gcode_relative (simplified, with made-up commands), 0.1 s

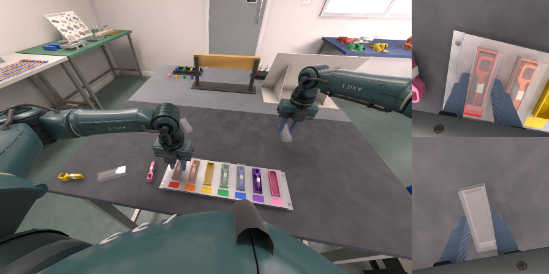R 586 -191 78, -1 0 -100, 6 -100 0, 30. L 361 174 37, 1 1 -100, 6 -100 -1, 30. Base. Head 13 46. Camera 106 18 470, 68 16 -72, 22 -97 0

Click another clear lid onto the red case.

T1 G91 G1 X0.0 Y0.0 Z0.0 A0.0 B0.0 C0.0 S20.7
T2 G91 G1 X0.1 Y0.0 Z2.5 A0.0 B0.0 C0.0 S20.7
